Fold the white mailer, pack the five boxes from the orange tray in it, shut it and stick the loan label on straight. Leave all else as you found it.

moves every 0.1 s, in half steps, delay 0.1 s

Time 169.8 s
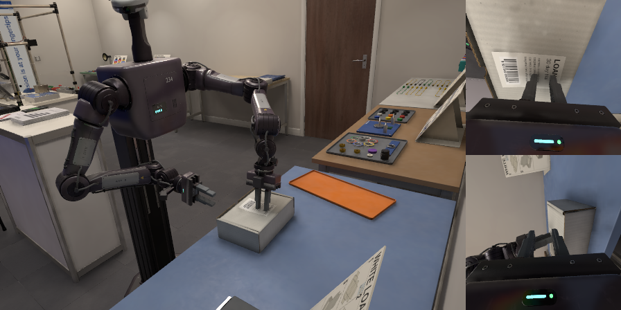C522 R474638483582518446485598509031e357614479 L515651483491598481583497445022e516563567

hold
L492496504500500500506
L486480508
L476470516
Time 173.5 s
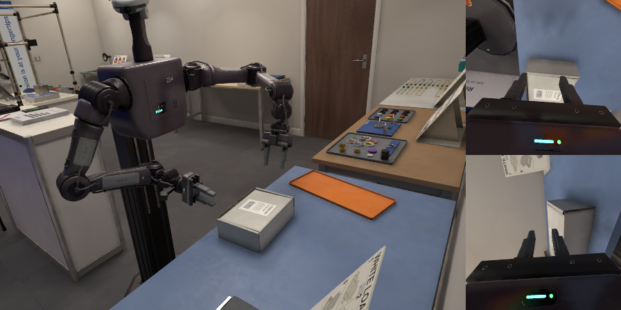C522 R474639483582518446485598509031e357614479 L530632530481594472583500444060e519555618

hold
hold
hold
hold
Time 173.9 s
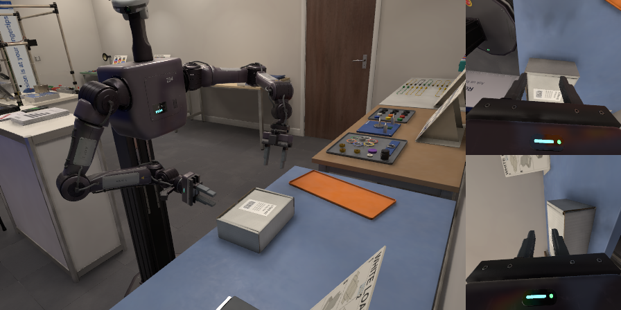C522 R474639482582518446485598509031e357614479 L530632530481594472583500444060e519555618

hold
hold
hold
hold
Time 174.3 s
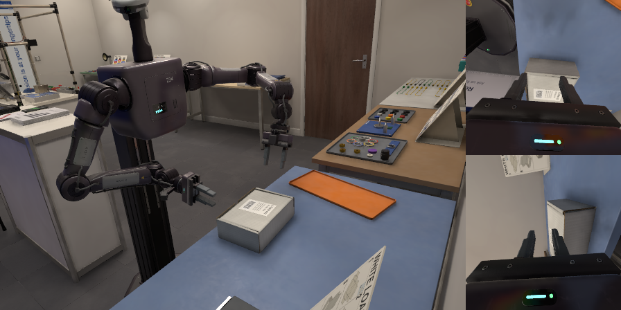C522 R474639483582518446485598509031e357614479 L530632530481594472583500444060e519555618

done
